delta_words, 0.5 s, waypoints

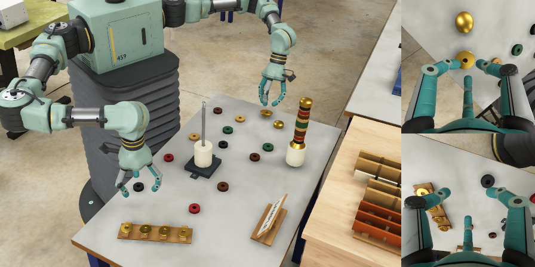R -172 819 827, 0 100 0, 69 0 72, 76, tips 0 -45 146, 40 23 146, -40 23 146. L 260 831 1286, -18 93 -33, -45 -38 -81, 34, tips 0 25 146, 21 -13 146, -21 -13 146. Base. Camera 888, 0 61 79, 100 -1 0

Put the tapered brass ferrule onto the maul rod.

R right 0 close 1t500501500i500500500m500500500 L left 19 up 22 near 22 tipaway 0 open 6t500503501i504499502m497498501 B500500500
